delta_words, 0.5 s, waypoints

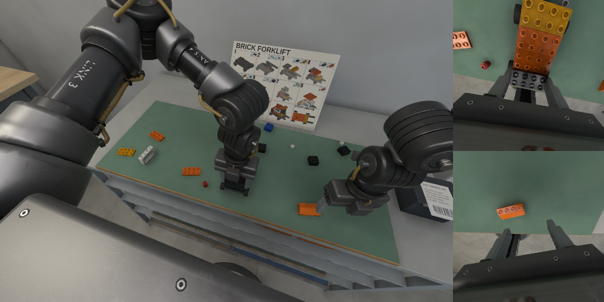R 291 484 183, 0 100 0, 100 0 -6, 70. L 27 502 278, 0 100 0, 95 0 -30, 62. Base. Head 19 52. Camera 584, 0 78 62, 100 0 0

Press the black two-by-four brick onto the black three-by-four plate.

R down 1 cw 1 L down 4 away 1 close 10 B500500500
